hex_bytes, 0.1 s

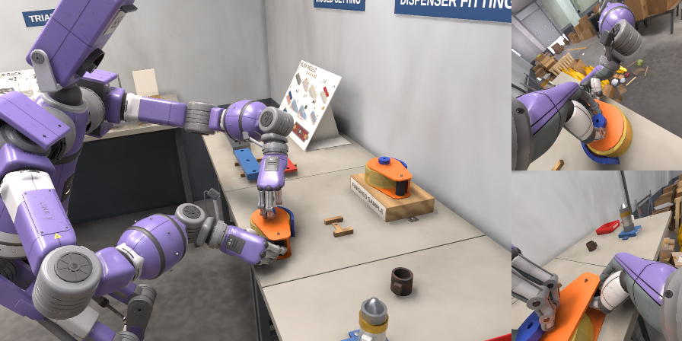R 7 566 784, 67 55 50, 60 0 -80, 8, tips 15 30 124, 15 61 125, 7 45 62, -10 43 56. L -8 514 873, 0 100 0, 18 0 98, 23, tips 15 -28 124, 23 -67 125, 6 -66 125, -10 -42 57. Camera 1390, -3 42 91, 100 8 0

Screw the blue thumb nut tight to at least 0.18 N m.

800800800800800800FFF8008008008008008008008008008008008007FF8077FA80380D98AE94800800800800800800800800800800800800
